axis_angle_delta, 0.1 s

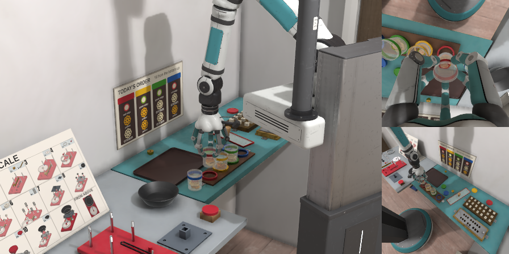R 410 167 114, 0 0 -100, 32 95 0, 48, tips 0 -32 146, 30 -10 146, 19 26 146, -19 26 146, -30 -10 146. Base. Camera -1065 1154 971, 78 -48 -40, -53 -85 -1

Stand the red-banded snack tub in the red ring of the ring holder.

position: 0.0 -0.1 -0.2; rotation: 0.94 -0.35 0.02 0.1; gripper: 3.3; thumb: 0.0 0.4 -0.1; index: -0.5 0.2 -0.2; middle: -0.3 -0.5 -0.2; ring: 0.3 -0.4 -0.2; little: 0.5 0.1 -0.2
base: 0.0 0.0 0.0
